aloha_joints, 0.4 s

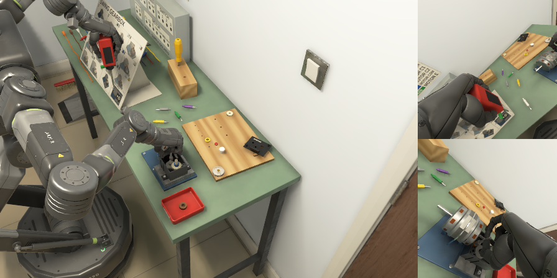R joints 57 88 -77 135 31 -55 66, 376 -346 82, 9 -8 -99, 100 0 9, 0, tips 19 36 106, 22 52 107, 7 45 63, -11 43 56, -22 42 51. L joints 117 21 -85 132 80 -92 101, 320 0 284, 0 1 -100, -98 17 0, 36, tips 15 -19 124, 21 -70 125, 4 -70 125, -13 -68 121, -27 -67 109. Torso joints 287. Base. Camera 47 -1082 992, 37 58 -72, 86 -51 3
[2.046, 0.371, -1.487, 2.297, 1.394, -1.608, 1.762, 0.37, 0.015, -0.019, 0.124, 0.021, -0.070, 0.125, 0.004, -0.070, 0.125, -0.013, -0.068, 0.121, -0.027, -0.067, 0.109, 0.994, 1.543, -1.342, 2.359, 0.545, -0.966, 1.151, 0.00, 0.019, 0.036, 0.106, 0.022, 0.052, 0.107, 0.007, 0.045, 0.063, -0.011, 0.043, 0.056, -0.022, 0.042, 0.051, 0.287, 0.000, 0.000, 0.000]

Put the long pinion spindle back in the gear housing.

[2.047, 0.371, -1.486, 2.296, 1.397, -1.609, 1.761, 0.21, 0.017, -0.058, 0.111, 0.020, -0.049, 0.118, 0.005, -0.058, 0.121, -0.012, -0.062, 0.120, -0.027, -0.067, 0.109, 0.977, 1.535, -1.354, 2.349, 0.512, -0.955, 1.170, 0.00, 0.021, 0.044, 0.103, 0.021, 0.046, 0.103, 0.007, 0.044, 0.064, -0.010, 0.043, 0.056, -0.021, 0.041, 0.052, 0.287, 0.000, 0.000, 0.000]
